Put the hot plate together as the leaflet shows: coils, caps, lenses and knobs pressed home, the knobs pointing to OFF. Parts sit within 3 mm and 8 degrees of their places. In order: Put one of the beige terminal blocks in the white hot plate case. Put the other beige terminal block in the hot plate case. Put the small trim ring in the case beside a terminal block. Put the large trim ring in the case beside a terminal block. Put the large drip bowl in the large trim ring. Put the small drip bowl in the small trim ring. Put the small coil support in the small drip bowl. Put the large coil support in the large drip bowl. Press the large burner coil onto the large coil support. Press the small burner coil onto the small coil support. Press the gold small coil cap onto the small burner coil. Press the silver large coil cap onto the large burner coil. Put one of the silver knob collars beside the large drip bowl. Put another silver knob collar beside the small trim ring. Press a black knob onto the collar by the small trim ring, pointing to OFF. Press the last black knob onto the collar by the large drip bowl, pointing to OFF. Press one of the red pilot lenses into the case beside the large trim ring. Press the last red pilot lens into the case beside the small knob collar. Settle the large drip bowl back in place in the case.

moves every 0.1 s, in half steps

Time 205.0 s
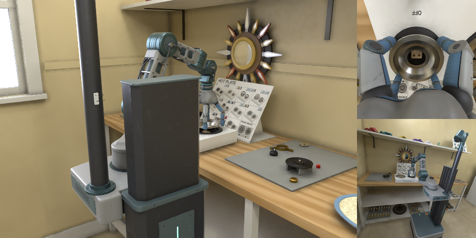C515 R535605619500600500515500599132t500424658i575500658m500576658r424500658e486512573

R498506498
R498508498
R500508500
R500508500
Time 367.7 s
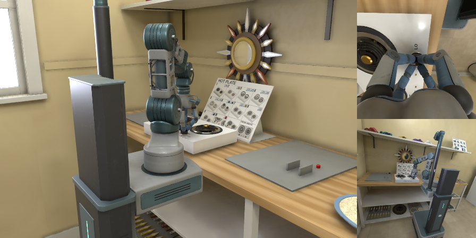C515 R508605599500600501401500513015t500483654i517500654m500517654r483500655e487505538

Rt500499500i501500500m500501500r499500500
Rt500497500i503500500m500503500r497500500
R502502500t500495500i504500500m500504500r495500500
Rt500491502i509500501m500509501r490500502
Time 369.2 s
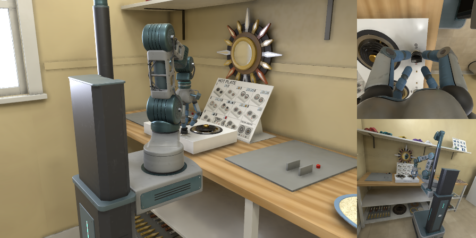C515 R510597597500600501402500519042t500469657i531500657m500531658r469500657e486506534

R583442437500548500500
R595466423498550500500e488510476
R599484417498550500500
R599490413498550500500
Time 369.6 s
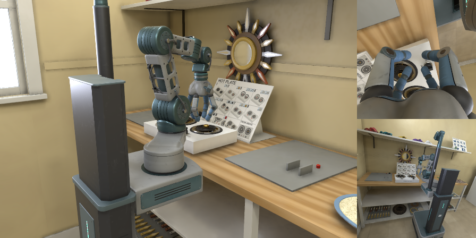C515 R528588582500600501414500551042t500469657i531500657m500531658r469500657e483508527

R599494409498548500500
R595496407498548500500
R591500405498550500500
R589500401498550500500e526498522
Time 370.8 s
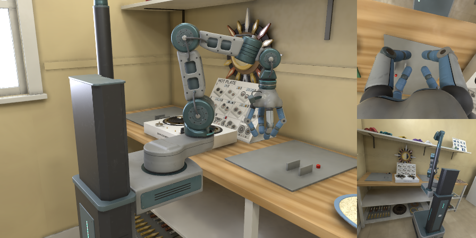C515 R580589518499600500504500600042t500469657i531500657m500531658r469500657e512505530

R560508385498548498500
R556510383500550500500
R554512381500550500500
R550516383498548498500
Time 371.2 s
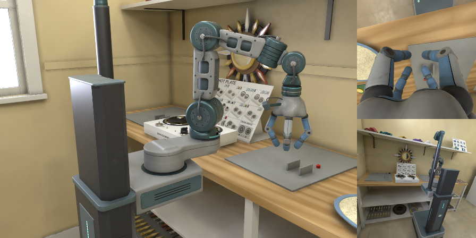C515 R592591493499600501539500592042t500469657i531500657m500531658r469500657e529505520

R543520395498548498500
R533522414498546498500
R523524440500538498500
R514524466500526500500
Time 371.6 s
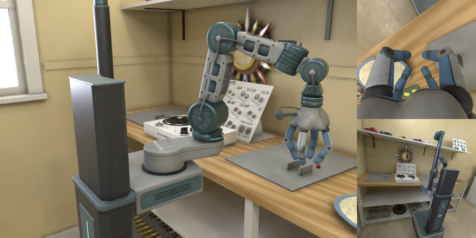C515 R600596475500600501566500575042t500469657i531500657m500531658r469500657e541506509

R506516486498514500500
hold
hold
hold
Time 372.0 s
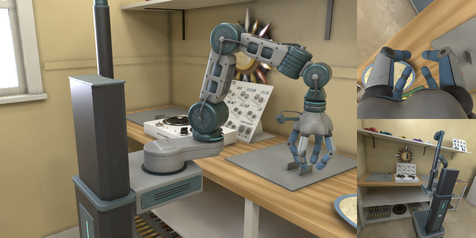C515 R600598473499600500571500571042t500469657i531500657m500531658r469500657e543507507

hold
B499500502
B496500508
B492500518
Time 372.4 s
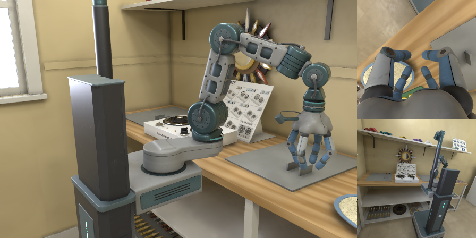C515 R600598474499600500570501572042t500469657i531500657m500531658r469500657e542507508

B488500528
R498500502 B484499537
B480499544
B476499551
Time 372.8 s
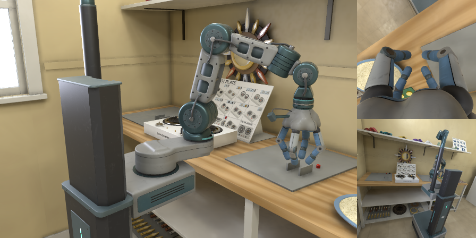C515 R595598484500600500561501580042t500469657i531500657m500531658r469500657e535507510

R500498500 B473499557
B471498564
B469498569
B467498573
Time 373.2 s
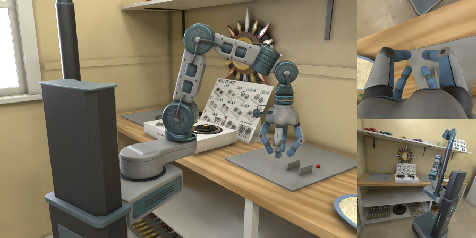C515 R585598500500600500543501590042t500469657i531500657m500531658r469500657e521507513

B465497575
R500500500 B463497579
B463497579
B463497578
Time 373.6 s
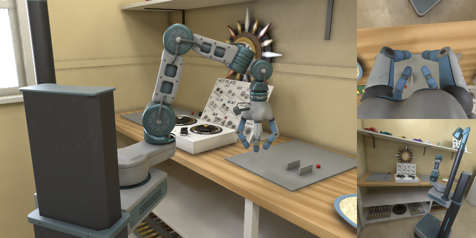C515 R568598515500600500520501598042t500469657i531500657m500531658r469500657e503507512

B464497578
B465497576
B466497573
B468497568
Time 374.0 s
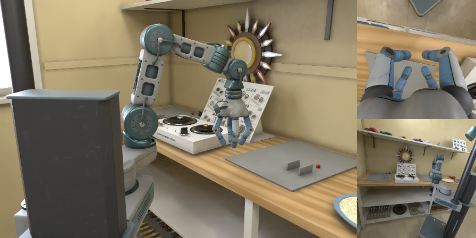C515 R548598525500600499497501600042t500469657i531500657m500531658r469500657e486507507

B470498563
B473498557
B476498551
R500500500 B479498545
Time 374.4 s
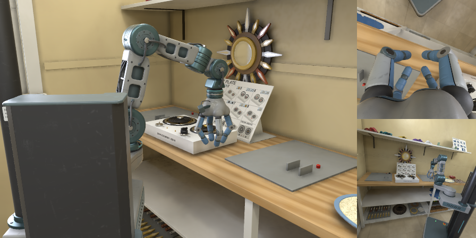C515 R533598530500600499479501598042t500469657i531500657m500531658r469500657e474507501

B483499536
R502500498 B487499527
B491499520
B495499513
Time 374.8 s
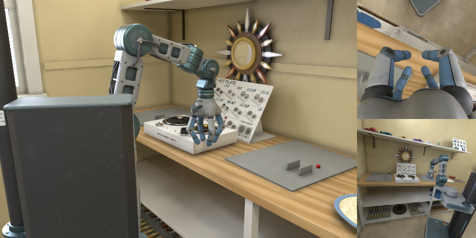C515 R527598530500600500472500596042t500469657i531500657m500531658r469500657e469507496

B500499507
B507499508
B516499517
R500502502 B524500529
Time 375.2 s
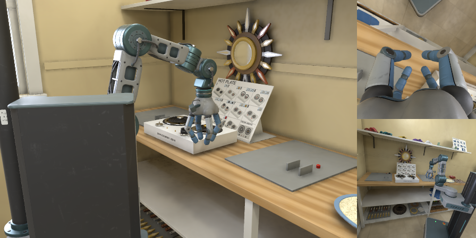C515 R524597536500600500470500595042t500469657i531500657m500531658r469500657e467507499

R498502504 B531501541
B538501548
B545502552
B551503559
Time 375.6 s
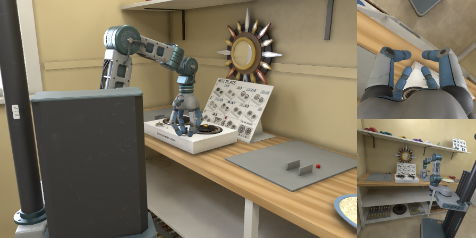C515 R507598563500600500458500591042t500469657i531500657m500531658r469500657e456507517

B557504565
B561504567
R498500502 B565505569
B568506572
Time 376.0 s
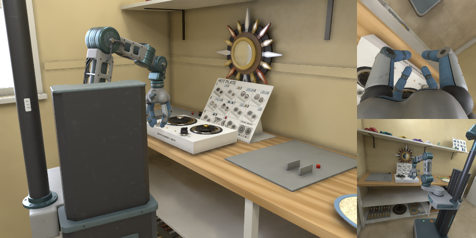C515 R474598599500600500440500580042t500469657i531500657m500531658r469500657e435507543

B569506573
B570506571
B570506570
B568506568
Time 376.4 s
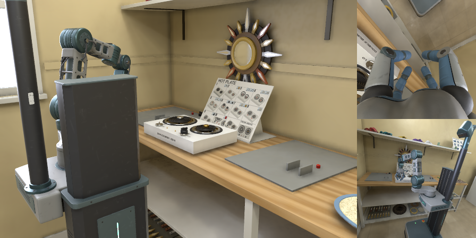C515 R429598630500600499424501565042t500469657i531500657m500531658r469500657e403507567

B566505564
B563505560
B558505556
B553504551
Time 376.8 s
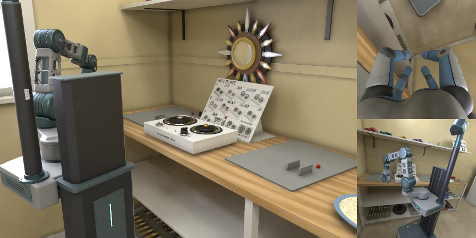C515 R385598649501600499413501549042t500469657i531500657m500531658r469500657e371507583

B547503543
B540503538
B533503532
R504498498 B526502523
